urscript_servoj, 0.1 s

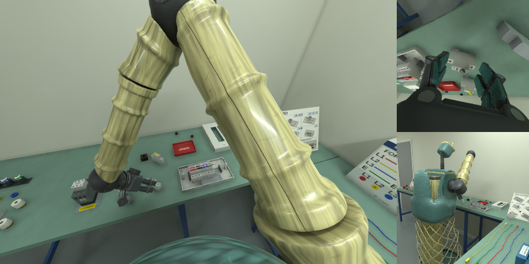R joints 135 -11 49 122 -80 -55 -28, 525 114 102, 36 -29 -89, 62 79 0, 67. Torso joints 675. Base. Camera 132 -26 675, 75 -23 -62, -30 -96 0
servoj([2.3516, -0.1919, 0.8634, 2.1264, -1.4043, -0.9647, -0.4846])
rq_move(101)
set_torso([0.675])
set_base([0.000, 0.000, 0.0000])

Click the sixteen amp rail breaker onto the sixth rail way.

servoj([2.3244, -0.2075, 0.8239, 2.1228, -1.4508, -0.9364, -0.4604])
rq_move(131)
set_base([0.000, 0.000, -0.0004])
